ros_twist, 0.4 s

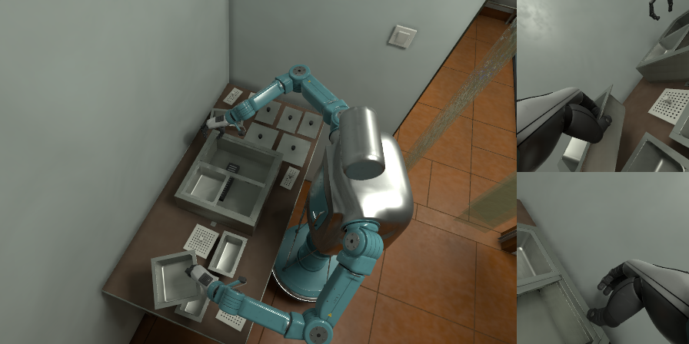R 581 -334 207, 21 0 -98, 98 0 21, 39, tips 15 20 124, 21 74 126, 4 74 125. L 592 286 189, 35 -19 -92, -73 56 -39, 0, tips 26 -54 115, 17 -60 123, 4 -48 116. Base. Camera 451 578 1426, -6 -51 -86, -100 -1 7

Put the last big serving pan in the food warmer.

right_twist: {linear: {x: 0.000, y: 0.000, z: 0.000}, angular: {x: 0.00, y: 0.00, z: 0.00}}
right_gripper: {position: 0.039}
right_thumb: {thumb_x: 0.000, thumb_y: 0.000, thumb_z: 0.000}
right_index: {index_x: 0.000, index_y: 0.000, index_z: 0.000}
right_middle: {middle_x: 0.000, middle_y: 0.000, middle_z: 0.000}
left_twist: {linear: {x: -0.001, y: 0.000, z: -0.001}, angular: {x: 0.01, y: 0.00, z: 0.00}}
left_gripper: {position: 0.000}
left_thumb: {thumb_x: 0.000, thumb_y: 0.000, thumb_z: 0.000}
left_index: {index_x: 0.000, index_y: 0.000, index_z: 0.000}
left_middle: {middle_x: 0.000, middle_y: 0.000, middle_z: 0.000}
cmd_vel: {linear: {x: -0.179, y: -0.198}, angular: {z: 0.274}}
